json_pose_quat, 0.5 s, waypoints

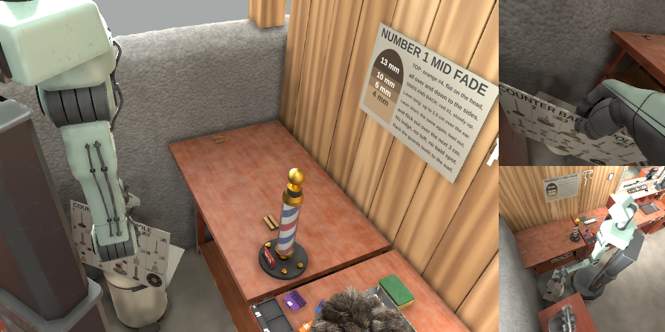R 350 336 685, -25 22 -94, 96 14 -23, 0, tips 19 48 148, 31 63 150, 8 65 149, -13 52 68. Base. Camera -323 -575 1836, 68 37 -64, 51 -86 5
{"arm": {"position": [0.350, 0.336, 0.685], "rotation": [0.171, -0.655, -0.736, 0.001], "gripper": 0.000, "thumb": [0.019, 0.048, 0.148], "index": [0.031, 0.063, 0.150], "middle": [0.008, 0.065, 0.149], "ring": [-0.013, 0.052, 0.068]}, "base": [0.000, 0.000, 0.000]}

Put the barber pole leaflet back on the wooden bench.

{"arm": {"position": [0.348, 0.335, 0.721], "rotation": [0.173, -0.655, -0.736, 0.002], "thumb": [0.023, 0.070, 0.139], "index": [0.028, 0.051, 0.145], "middle": [0.007, 0.056, 0.145]}, "base": [0.000, 0.000, 0.001]}
